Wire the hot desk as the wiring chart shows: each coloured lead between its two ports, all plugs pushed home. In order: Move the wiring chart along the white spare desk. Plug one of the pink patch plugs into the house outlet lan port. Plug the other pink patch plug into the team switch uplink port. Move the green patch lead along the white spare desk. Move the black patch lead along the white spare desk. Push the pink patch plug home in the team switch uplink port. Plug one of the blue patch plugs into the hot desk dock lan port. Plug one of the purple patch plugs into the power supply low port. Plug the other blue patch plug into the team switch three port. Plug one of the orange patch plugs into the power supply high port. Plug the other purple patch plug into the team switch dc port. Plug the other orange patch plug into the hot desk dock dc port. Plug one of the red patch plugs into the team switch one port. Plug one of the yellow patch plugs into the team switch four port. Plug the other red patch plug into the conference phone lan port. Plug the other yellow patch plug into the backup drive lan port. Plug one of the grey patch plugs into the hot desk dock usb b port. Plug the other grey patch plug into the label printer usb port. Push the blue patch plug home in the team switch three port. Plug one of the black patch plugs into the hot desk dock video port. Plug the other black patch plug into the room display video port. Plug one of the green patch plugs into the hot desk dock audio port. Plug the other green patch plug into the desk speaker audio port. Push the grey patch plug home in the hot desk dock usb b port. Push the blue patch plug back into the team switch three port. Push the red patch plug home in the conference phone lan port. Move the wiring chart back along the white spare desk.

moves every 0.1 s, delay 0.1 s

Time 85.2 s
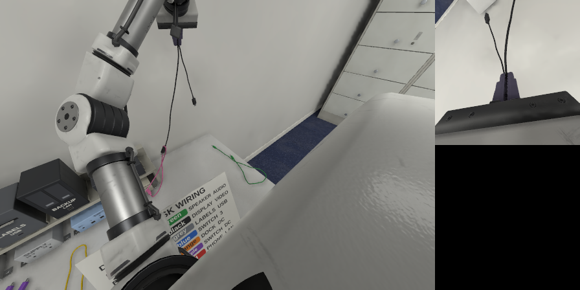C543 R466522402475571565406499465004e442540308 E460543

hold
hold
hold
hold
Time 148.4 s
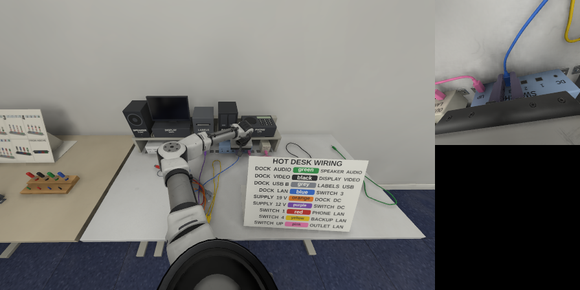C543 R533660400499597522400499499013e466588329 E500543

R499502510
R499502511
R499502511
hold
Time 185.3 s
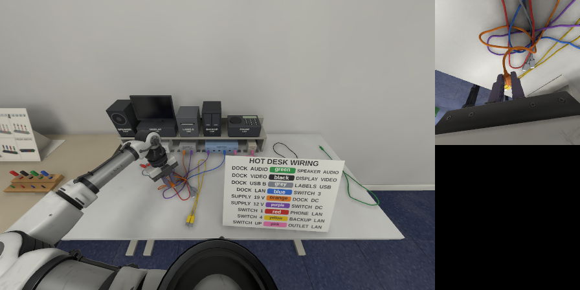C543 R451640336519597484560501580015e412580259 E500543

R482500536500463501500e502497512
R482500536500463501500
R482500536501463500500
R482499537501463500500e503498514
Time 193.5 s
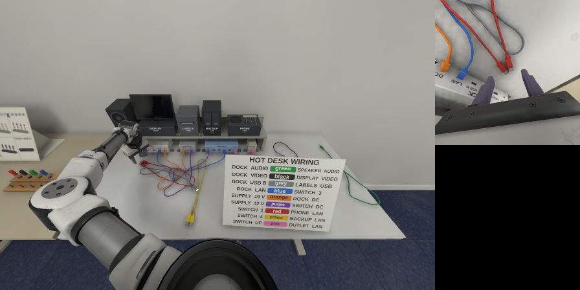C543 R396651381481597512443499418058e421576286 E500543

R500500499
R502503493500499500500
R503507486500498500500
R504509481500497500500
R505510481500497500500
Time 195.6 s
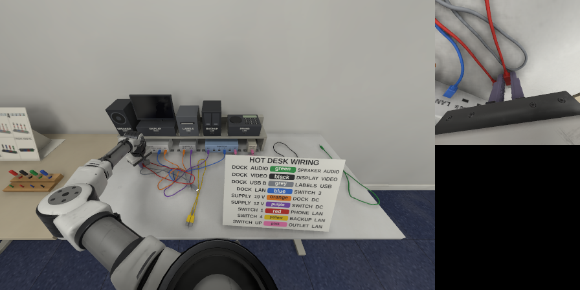C543 R397662378480597511447499415013e420582285 E500543

hold
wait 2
R502488500
R506474500500502500500e498483497
R513458502500505500500
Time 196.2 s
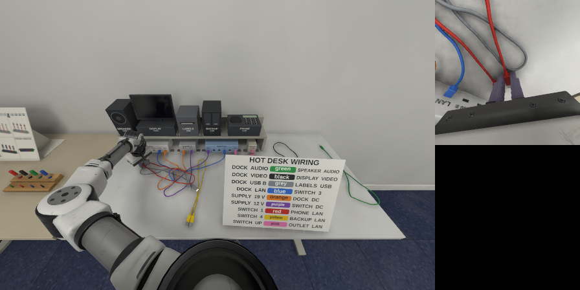C543 R398659378480597511447499415013e420579283 E500543

R520450503500508500500
R526448504500510500500e500471495
R529447504500511500500e502469496
R530447504499512499500e504472497
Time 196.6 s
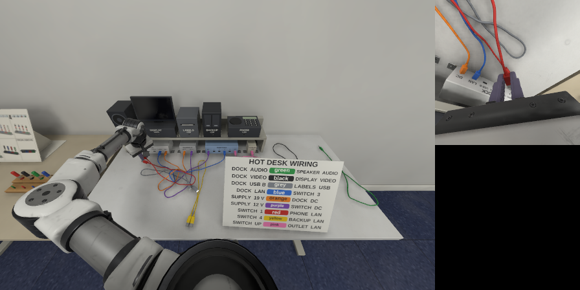C543 R405643379481597514439499421013e419572282 E500543

R531447504500512499500e505473499
R535452505500512500500e506476501
R540458505500513500500e507479504
R548471507499513499500e508484508
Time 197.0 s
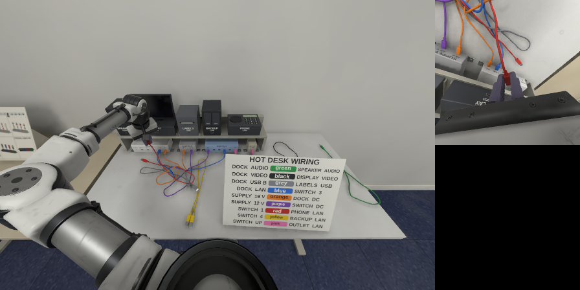C543 R418619381483597517426499433013e421558281 E500543

R555486508499512500500e508491512
R559495509500512500500e509495516
R560499508500512500500e510497517
R560500508500512499500e512498520
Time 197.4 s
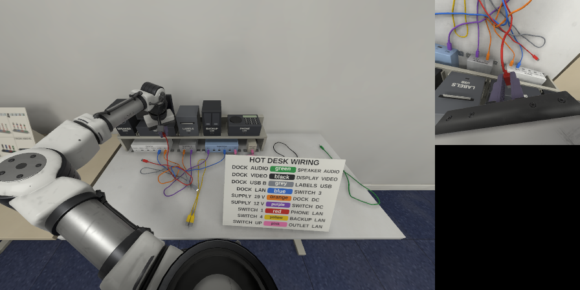C543 R440611384487597519415499448013e424554285 E500543

R560501509500512499500e513499522
R559506509500512499500e514502523
R556513508500512500500e515506524
R549527506500513500500e512513522
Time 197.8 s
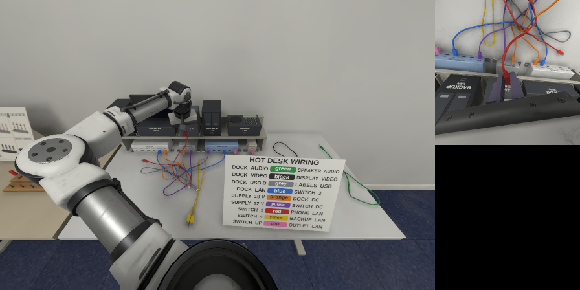C543 R465612388491597521407499463013e430553295 E500543

R540540506500513500500e509520520
R534549505500512499500e507525518
R531551504500511499500e508527517
R529552504500511500500e509528517
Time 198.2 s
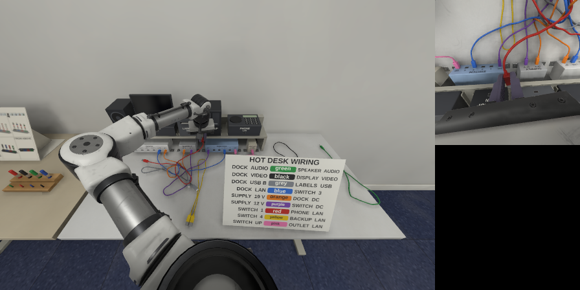C543 R483627391495597522402499481013e434561304 E500543

R526551505500511500500e511528517
R520546508501509500500e511526515
R514541509501506500500e511524513
R508529508
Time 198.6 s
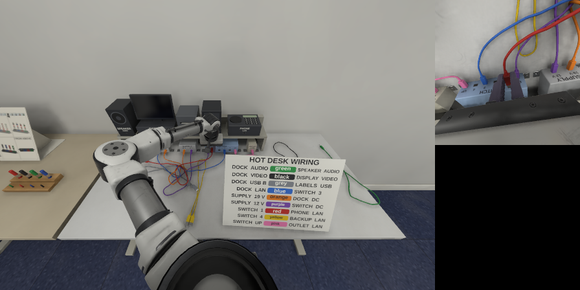C543 R494649393498597522400499496013e439573311 E500543

R503519505500501500500
R501509503
R500503501
hold
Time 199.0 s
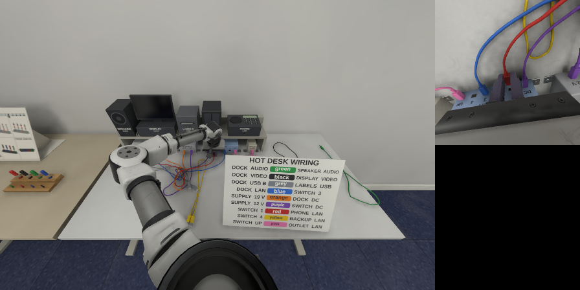C543 R496658395499597523400499499013e442579314 E500543

hold
hold
hold
hold
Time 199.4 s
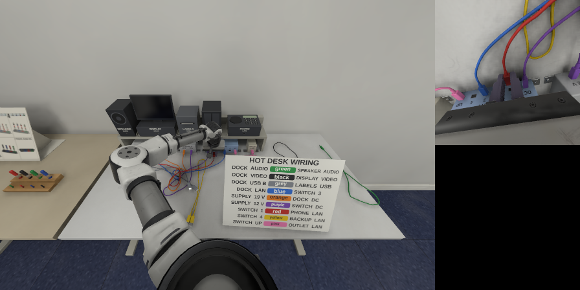C543 R496659396499597523400499499013e441579314 E500543

hold
R500500503
R500500506
R500500507
R500500506
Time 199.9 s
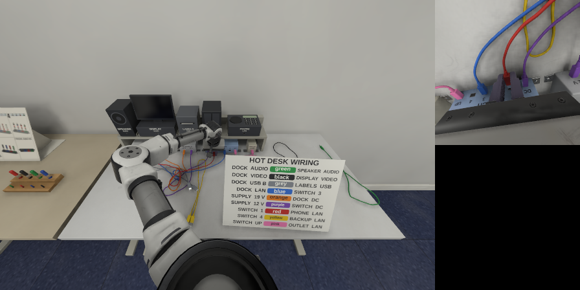C543 R496659397499597523400499499013e442579314 E500543

R500500505
R500500505
R500500504
hold
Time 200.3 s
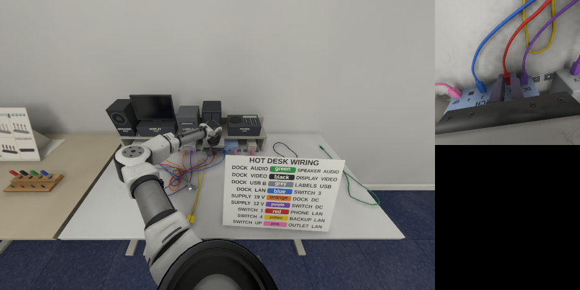C543 R496658399499598522400499499013e443580315 E500543

hold
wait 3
R500500503
R500500505
R500500508
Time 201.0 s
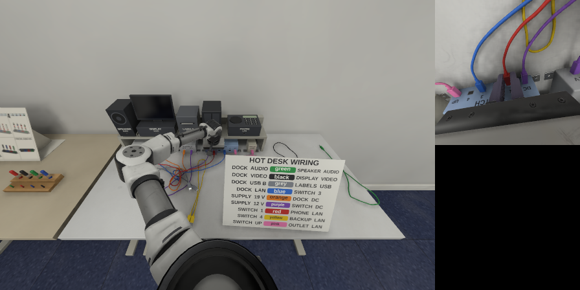C543 R496658399499598522400499499013e444580316 E500543

R500500510
R500500511
R500500511
hold
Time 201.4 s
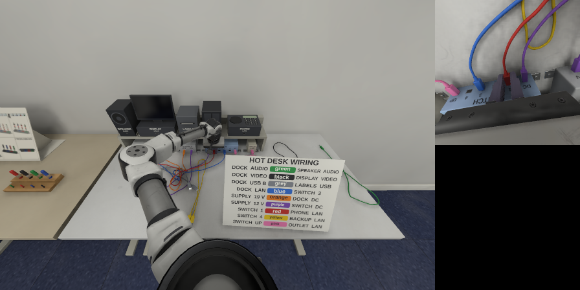C543 R496658401499598521400499499013e445580317 E500543

R500500508
R500500505
R500500502e497496498
R500500500
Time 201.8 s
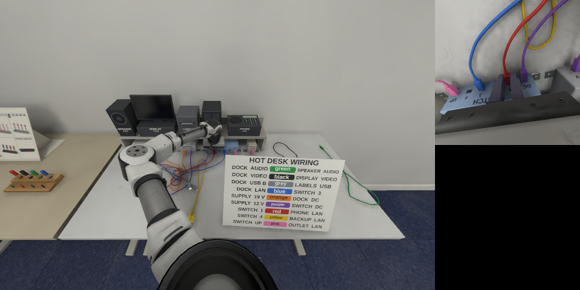C543 R496658401499598521400499499013e445580317 E500543

R500500499
hold
hold
R500500499500500500512
R500500500
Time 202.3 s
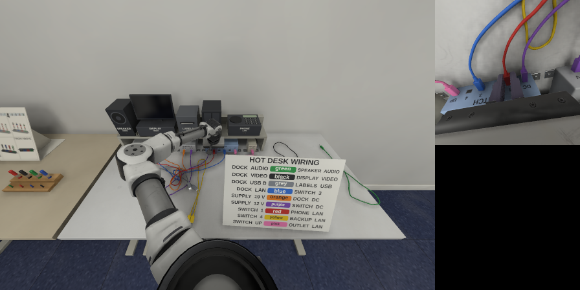C543 R496658400499597523400499499013e444579316 E500543

hold
hold
hold
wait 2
R500487498
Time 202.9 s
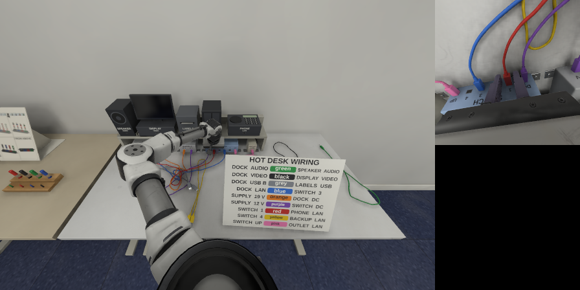C543 R496658400499597523400499499025e444579316 E500543

R500473494500502500500
R499461488500510500500e488478489
R497458481500520500500e483477483
R494468473500529500500e477484476
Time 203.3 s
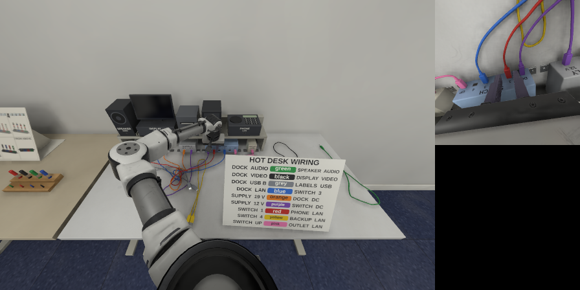C543 R496649398500597523400499505025e442574314 E500543

R493483466499535500500e474495471
R492492462499538500500e474501470
R491498460499538500500e475506469
R491500460500538500500e477507470
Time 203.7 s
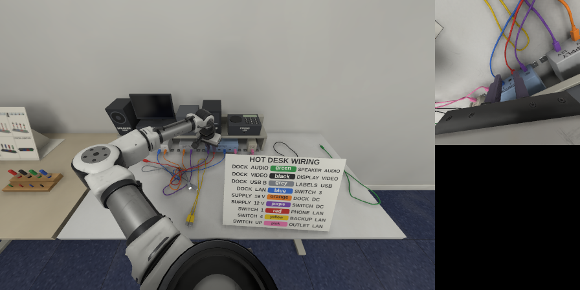C543 R493638385511597520414500550025e431569302 E500543

R491501460500538500500e480508471
R491500460499538500500e483507473
R491502459499538500500e486508475
R491501460499538500500e487506476
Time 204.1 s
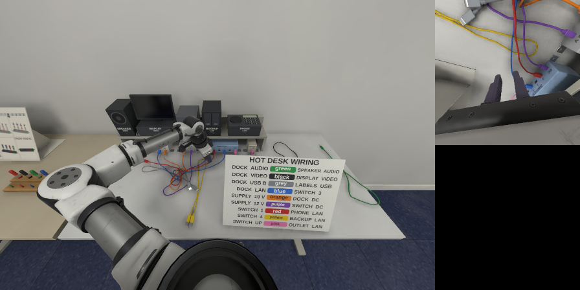C543 R489638368520597511453500588025e423573290 E500543

R491500460499537500500e489506477
R492500460499537500500e491505479
R492501460499538500500e492505479
R491499460499538500500e492501480
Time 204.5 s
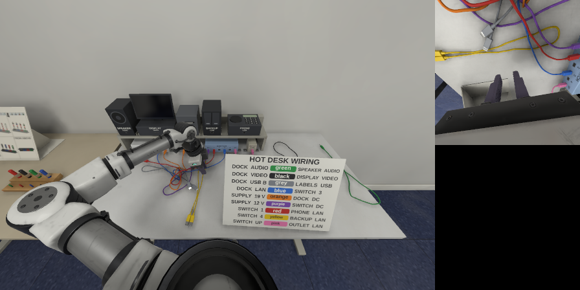C543 R486637350523597498506501600025e418574280 E500543

R491500459499538500500e493502481
R491499460500538500500e494500481
R491501459499538500500e494501481
R491499460499537500500e495498482
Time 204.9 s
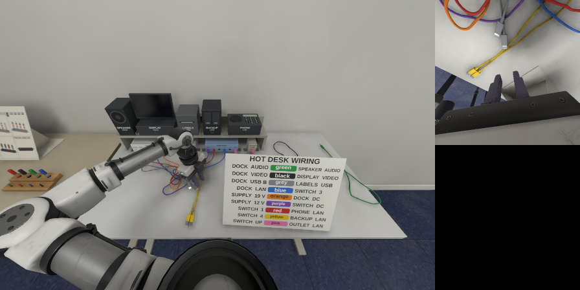C543 R482637333519597486558501581025e415575271 E500543

R492501460499537500500e496498483
R492506461499538500500e496501482
R492510464500538500500e497503483
R494516471500534500500e498505488
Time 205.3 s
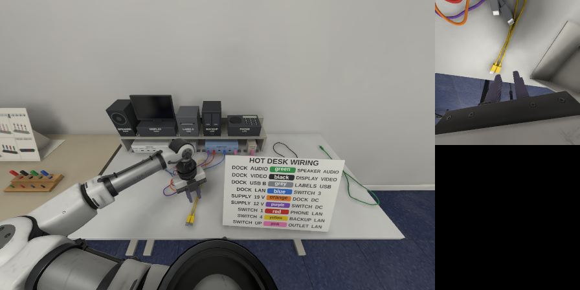C543 R479639317509597477592501539025e413576263 E500543

R496522478499529500500
R497523486499521500500
R497517492500513500500
R499510496500506500500
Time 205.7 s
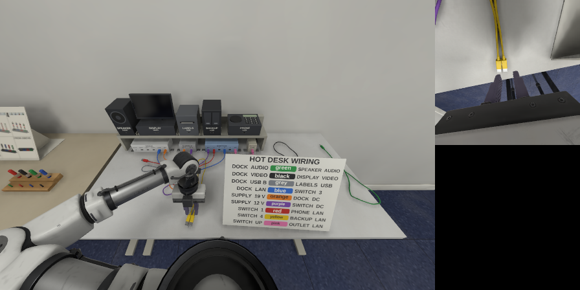C543 R477646307499597475600500497025e412578259 E500543

R500504498
hold
hold
R498504491500502500500
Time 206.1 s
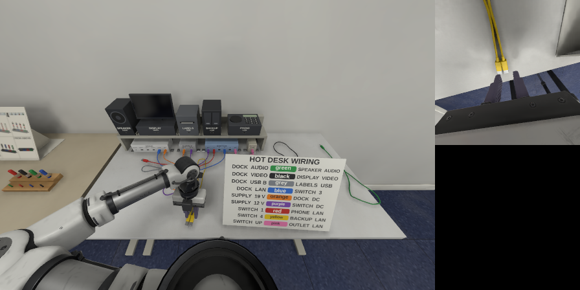C543 R476649305498597475600500492025e412580259 E500543

R496510481500504500500
R496516478500504500500
R497519481500503500500
R498520488500502500500
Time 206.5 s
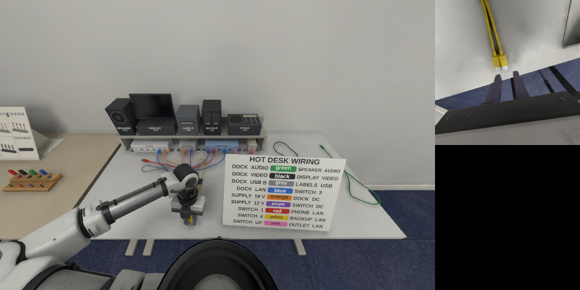C543 R475653300497597475599500488025e412581253 E500543

R499518496
R500511506
R501504513
R502500517
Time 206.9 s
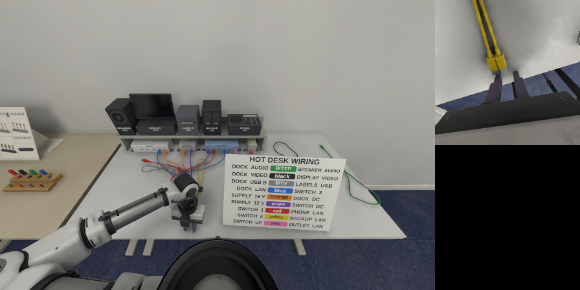C543 R475660297496597475599500486025e412585252 E500543

R502500517
R501500517
R501500516e502498515
R502500512
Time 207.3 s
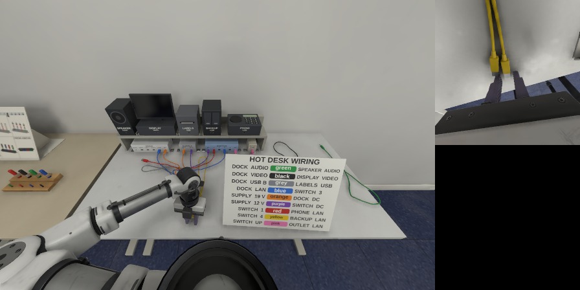C543 R475660305496597475599500486025e413585260 E500543

R501500506
R501501501
R500502499
hold
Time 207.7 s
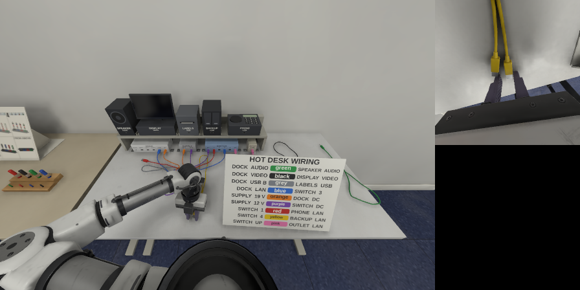C543 R476660307496597475599500486025e413585261 E500543

hold
R500501499500500500475
hold
hold
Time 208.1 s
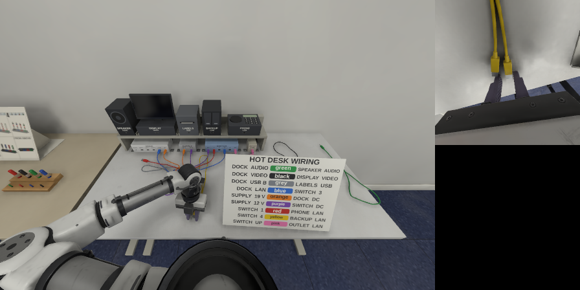C543 R476660307496597475599500486024e413585261 E500543

hold
hold
hold
R504500499
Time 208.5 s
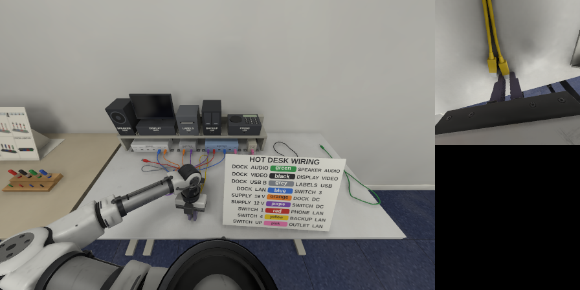C543 R476660307496597475599500486011e413585261 E500543

R510499498
R514499498
R515499498500500500515
R510500499
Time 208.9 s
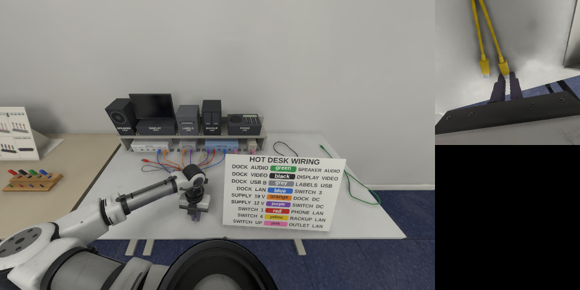C543 R480660307496597475599500486011e414586264 E500543

hold
hold
hold
hold
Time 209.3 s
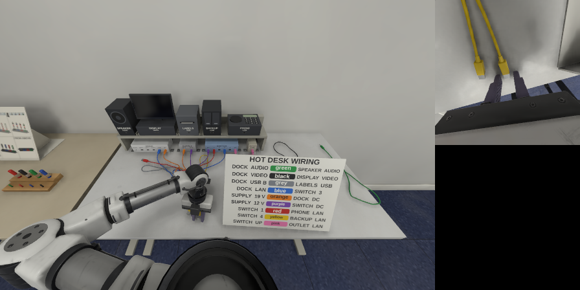C543 R482660306496597475599500486026e414587266 E500543

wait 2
R501500505
R502500511
R502500516
R502500516
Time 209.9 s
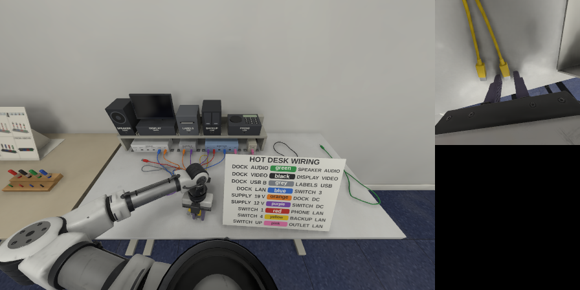C543 R482660309496597475599500486026e414587268 E500543

R501501511
R501502506
hold
hold
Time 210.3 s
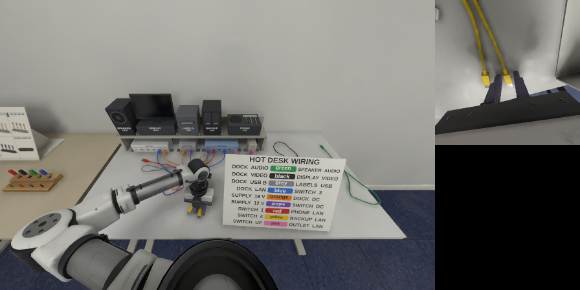C543 R483660313496597475599500486026e416588272 E500543

hold
R500501501500500500474
hold
hold
hold
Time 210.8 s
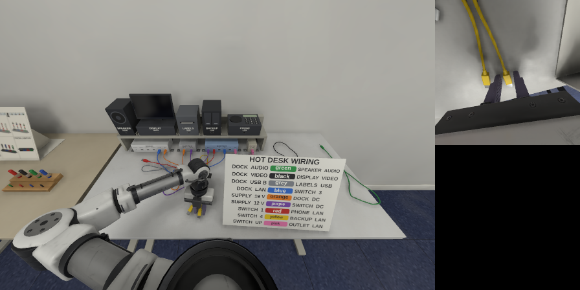C543 R483660313496597474599500486026e416588272 E500543

hold
hold
hold
hold
R501490501500497500500
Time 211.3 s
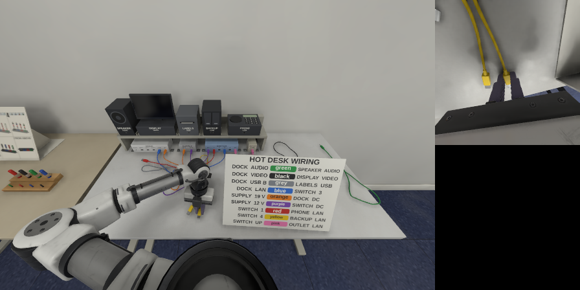C543 R483660314496597475599500486013e416588272 E500543

R502477504500493500500
R504467508500484500500
R507464513500475500500
R509465518500469500500e501487505
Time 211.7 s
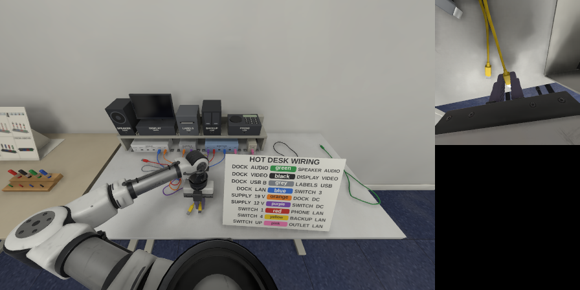C543 R484648317501597475600501508013e415584272 E500543

R510470521500465500500e502487507
R512478525500463500500e503491510
R514485529500463500500e504496513
R515491533500464500500e506497516
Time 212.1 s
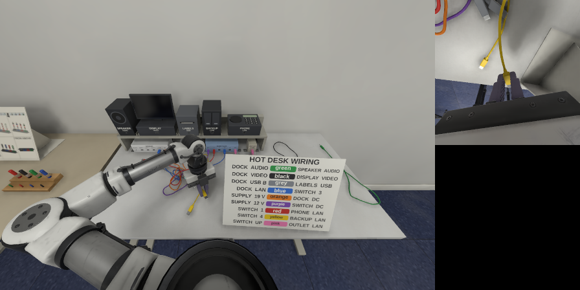C543 R488639326512597478586501551013e416580275 E500543

R516497534500464500500e507499517
R517501534501464500500e507500518
R517502535501464500500e508501518
R516500536501464500500e508500518
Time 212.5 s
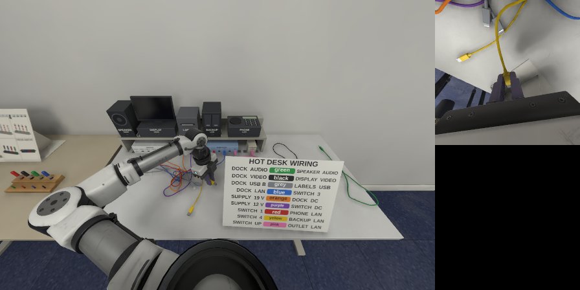C543 R495640340520597487548502588013e419581283 E500543

R516498536501464500500e509496519
R517500534500464500500e510496520
R517500535500464500500e511495521
R517501535501464500500e513496522
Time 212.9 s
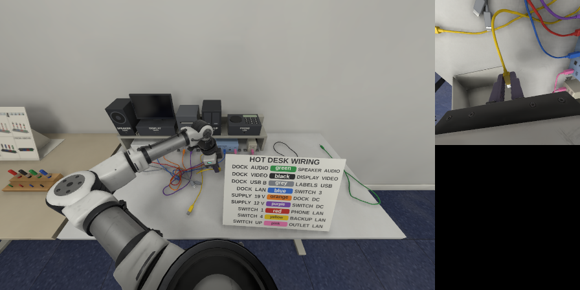C543 R503638357523597500491502600013e425579293 E500543

R517500535501464500500e515495522
R516500535501464500500e517494523
R516500534500465500500e519494524
R517499535500465500500e522492526
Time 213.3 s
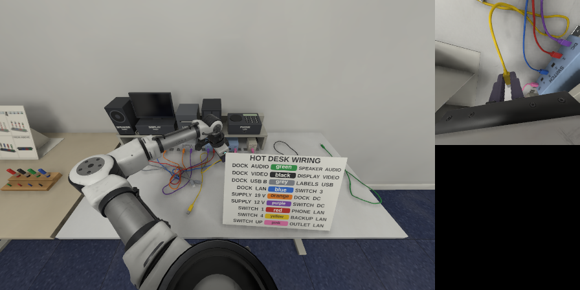C543 R509636370520597511447501585013e430575301 E500543

R517501534501464500500e524494527
R516506533501463500500e526497526
R515512531501463500500e527500525
R512521527500464500500e527507523
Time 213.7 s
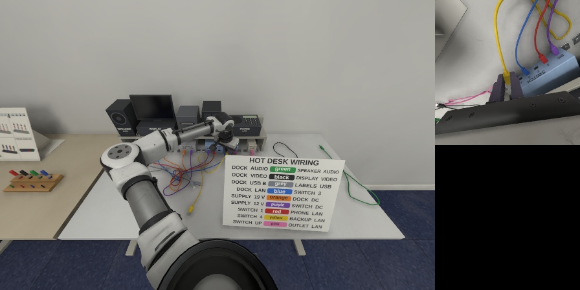C543 R516640384510597520412500547013e440574312 E500543

R510526523500467500500
R507532518500474500500
R504531516501482500500
R501526512501490500500e512512508
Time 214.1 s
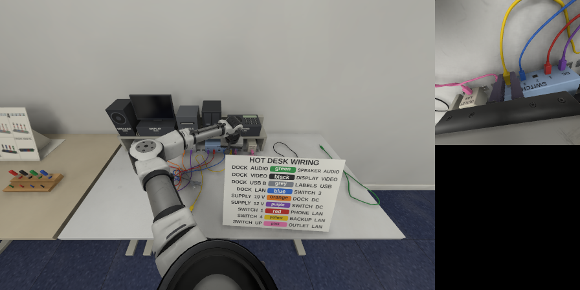C543 R520652394501597523400499505013e451580321 E500543

R501517508500496500500
R500508504500499500500
hold
hold
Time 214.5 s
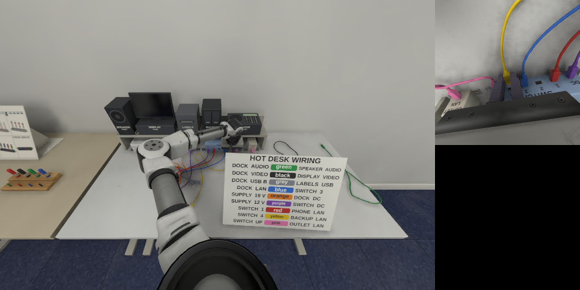C543 R520656397499597523400499499013e454581323 E500543

hold
R500500503
R500500505
R500500506
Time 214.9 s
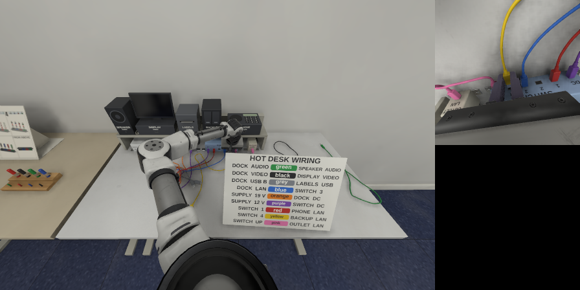C543 R520656398499597523400499499013e455581324 E500543

R500500506
R500500505
R500500506
hold
